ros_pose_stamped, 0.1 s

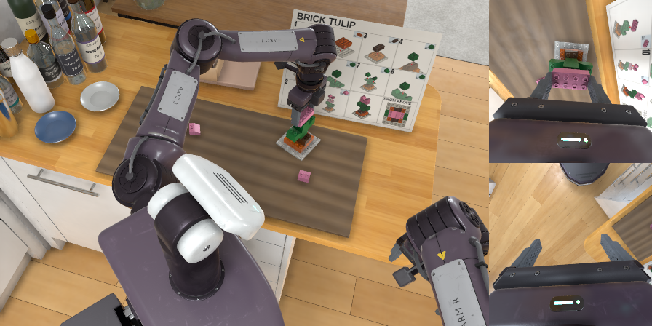R 408 -175 323, 0 0 -100, 0 100 0, 110. L 574 355 150, -1 0 -100, 96 27 0, 62. Base. Camera -20 -232 1176, 30 45 -84, 83 -56 0
right_pose: {position: {x: 0.4076, y: -0.1750, z: 0.3229}, orientation: {x: 0.000, y: -1.000, z: 0.000, w: 0.001}}
right_gripper: {position: 0.1100}
left_pose: {position: {x: 0.5743, y: 0.3550, z: 0.1496}, orientation: {x: -0.604, y: -0.797, z: 0.000, w: 0.004}}
left_gripper: {position: 0.0623}
base: {forward: 0.0000, left: 0.0000, turn_left: 0.000}

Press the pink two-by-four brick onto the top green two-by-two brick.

right_pose: {position: {x: 0.4078, y: -0.1750, z: 0.3229}, orientation: {x: 0.000, y: -1.000, z: 0.000, w: 0.001}}
left_pose: {position: {x: 0.5741, y: 0.3549, z: 0.1435}, orientation: {x: -0.604, y: -0.797, z: -0.001, w: 0.005}}
left_gripper: {position: 0.0513}
